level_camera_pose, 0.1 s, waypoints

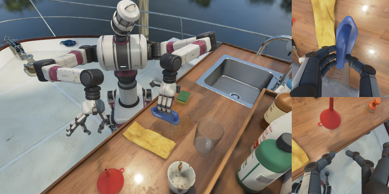R -229 616 437, -4 87 -49, -90 -24 -35, 27, tips 0 -23 145, 23 102 129, 0 22 146, -23 103 129. L 104 614 562, -1 96 -28, 51 25 83, 22, tips 0 21 145, 23 -18 146, 0 -18 147, -23 -16 146. Camera 762, 0 69 73, 100 0 0
R443654359496587451410476465027t500500500i500500500m500500500r500500500 L526654391499596472551525583022t500500500i500500500m500500500r500500500

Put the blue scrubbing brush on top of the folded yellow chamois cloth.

L521655386498596471553525581007t500491497i500504499m500505498r500503499
